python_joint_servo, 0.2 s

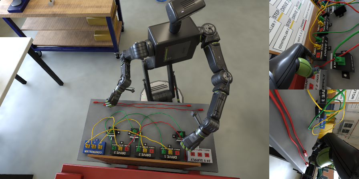R joints -40 12 34 141 -15 -71 -10, 185 -529 44, -26 -72 -64, 94 -33 -1, 11, tips 15 28 124, 15 65 126, 6 43 74, -10 40 66, -22 39 59. L joints 77 -2 -74 42 88 -53 -43, 621 -111 94, 17 -3 -98, -23 97 -7, 10, tips 15 -29 124, 15 -65 126, 6 -44 74, -10 -40 66, -21 -39 59. Torso joints 455. Base. Camera 718 -380 1137, -47 6 -88, 26 96 -8
right.servo_j([-0.695, 0.213, 0.602, 2.466, -0.270, -1.247, -0.168])
right.gripper.move(0.011)
right.move_thumb(0.015, 0.028, 0.124)
right.move_index(0.015, 0.065, 0.126)
right.move_middle(0.006, 0.043, 0.074)
right.move_ring(-0.010, 0.040, 0.066)
right.move_little(-0.022, 0.039, 0.059)
left.servo_j([1.336, -0.043, -1.290, 0.738, 1.530, -0.923, -0.755])
left.gripper.move(0.010)
left.move_thumb(0.015, -0.029, 0.124)
left.move_index(0.015, -0.065, 0.126)
left.move_middle(0.006, -0.044, 0.074)
left.move_ring(-0.010, -0.040, 0.066)
left.move_little(-0.021, -0.039, 0.059)
torso.move(0.455)
base.move(0.000, 0.000, 0.000)

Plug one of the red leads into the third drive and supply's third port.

right.move_index(0.014, 0.065, 0.126)
right.move_middle(0.006, 0.044, 0.075)
right.move_ring(-0.010, 0.040, 0.065)
right.move_little(-0.021, 0.039, 0.060)
left.servo_j([1.366, -0.054, -1.409, 0.739, 1.616, -0.897, -0.867])
left.move_thumb(0.015, -0.029, 0.125)
left.move_index(0.016, -0.065, 0.126)
